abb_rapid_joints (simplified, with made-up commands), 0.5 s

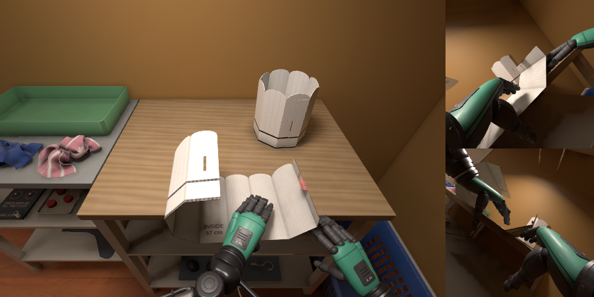R joints -30 11 13 106 130 -42 -118, 380 -226 772, 71 39 -59, 52 29 81, 96, tips 15 -12 123, 21 106 124, 4 106 125, -13 107 122, -28 105 102. L joints 23 26 -72 107 127 41 -98, 418 -97 796, 58 -34 -74, -64 38 -67, 96, tips 15 12 123, 21 -102 126, 4 -100 126, -13 -107 121, -28 -104 102. Torso joints 258. Base. Head 0 36. Camera 135 0 1317, 74 0 -67, 0 -100 0
T_ROB_R: MoveAbsJ [-29.8,11.4,13.0,105.8,129.6,-42.1,-118.0], v10, fine, tool0;
T_ROB_R: g_MoveTo 96.0;
T_ROB_R: Set_thumb [15.1,-12.3,122.8];
T_ROB_R: Set_index [21.2,105.6,124.0];
T_ROB_R: Set_middle [4.4,106.5,124.8];
T_ROB_R: Set_ring [-12.7,107.3,121.6];
T_ROB_R: Set_little [-28.1,104.7,102.0];
T_ROB_L: MoveAbsJ [22.7,26.3,-71.9,106.7,126.9,41.1,-98.0], v10, fine, tool0;
T_ROB_L: g_MoveTo 96.0;
T_ROB_L: Set_thumb [15.3,12.3,123.0];
T_ROB_L: Set_index [21.1,-101.7,125.6];
T_ROB_L: Set_middle [4.2,-100.3,126.1];
T_ROB_L: Set_ring [-12.6,-106.6,121.4];
T_ROB_L: Set_little [-28.1,-104.4,102.2];
Set_torso [257.9];
Set_base [0.0,0.0,0.0];
Set_head [-0.1,36.0];

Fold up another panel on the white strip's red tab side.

T_ROB_R: MoveAbsJ [-28.6,5.8,12.3,95.5,131.1,-49.2,-128.4], v150, fine, tool0;
T_ROB_R: Set_thumb [15.2,-12.2,122.9];
T_ROB_R: Set_index [20.7,105.7,123.8];
T_ROB_R: Set_middle [3.8,106.2,125.6];
T_ROB_R: Set_ring [-12.7,107.2,121.6];
T_ROB_R: Set_little [-28.4,105.0,101.8];
T_ROB_L: MoveAbsJ [20.9,37.4,-69.1,113.5,126.7,37.9,-94.1], v150, fine, tool0;
T_ROB_L: Set_thumb [14.8,12.6,122.8];
T_ROB_L: Set_index [21.1,-105.9,124.2];
T_ROB_L: Set_middle [4.2,-105.5,125.7];
T_ROB_L: Set_ring [-12.5,-106.3,121.0];
